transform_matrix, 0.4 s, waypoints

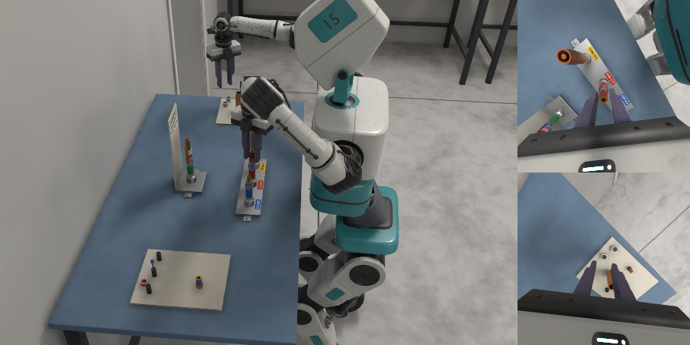R 546 -486 960, 0 0 -100, -76 -65 0, 35. L 338 6 975, 0 0 -100, -93 36 0, 28. Base. Camera 78 1370 2008, 13 -77 -62, -98 -18 1
right matrix: 0.647 -0.763 0.003 0.546 -0.763 -0.647 0.003 -0.486 -0.001 -0.004 -1.000 0.960; gripper: 0.035
left matrix: -0.360 -0.933 -0.003 0.338 -0.933 0.360 0.001 0.006 0.000 0.003 -1.000 0.975; gripper: 0.028
base: 0.000 0.000 0.000

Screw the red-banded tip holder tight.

right matrix: 0.649 -0.761 0.002 0.545 -0.761 -0.649 0.000 -0.487 0.002 -0.001 -1.000 0.960
left matrix: -0.098 -0.995 -0.002 0.337 -0.995 0.098 0.000 0.006 0.000 0.002 -1.000 0.975; gripper: 0.000
